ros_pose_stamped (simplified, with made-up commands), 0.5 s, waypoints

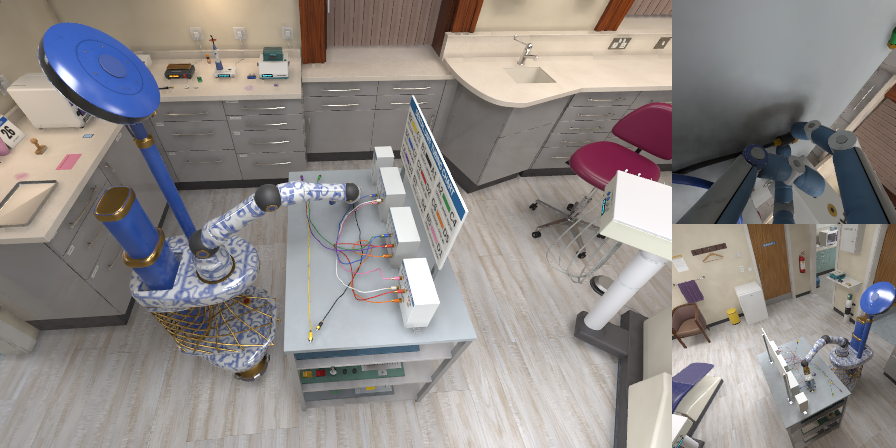R 659 305 910, 12 69 -71, 11 70 70, 27, tips 0 29 103, 15 8 146, -16 8 147. Base. Camera 496 -793 1968, 6 65 -75, 100 -7 2
pose: {position: {x: 0.6586, y: 0.3051, z: 0.9097}, orientation: {x: 0.076, y: 0.922, z: 0.379, w: 0.036}}
gripper: {position: 0.0265}
thumb: {thumb_x: 0.0000, thumb_y: 0.0287, thumb_z: 0.1029}
index: {index_x: 0.0154, index_y: 0.0083, index_z: 0.1465}
middle: {middle_x: -0.0155, middle_y: 0.0083, middle_z: 0.1471}
base: {forward: 0.0000, left: 0.0000, turn_left: 0.000}

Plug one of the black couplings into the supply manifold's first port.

pose: {position: {x: 0.6583, y: 0.3048, z: 0.9032}, orientation: {x: 0.078, y: 0.922, z: 0.378, w: 0.037}}
gripper: {position: 0.0234}
index: {index_x: 0.0137, index_y: 0.0047, index_z: 0.1465}
middle: {middle_x: -0.0134, middle_y: 0.0047, middle_z: 0.1450}
